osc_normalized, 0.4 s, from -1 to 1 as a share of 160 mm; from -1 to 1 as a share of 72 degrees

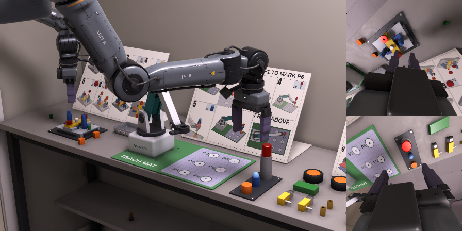R 538 -385 163, 0 0 -100, 0 -100 0, 94. L 394 396 122, 0 1 -100, 52 86 0, 29. Base. Camera -558 -1399 732, 59 74 -33, 77 -63 -3

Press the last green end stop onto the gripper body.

[0.000, 0.000, 0.000, 0.000, 0.000, 0.000, -1.00, -0.026, 0.455, -0.107, -0.002, 0.003, 0.426, 0.38, 0.000, 0.000, 0.000]
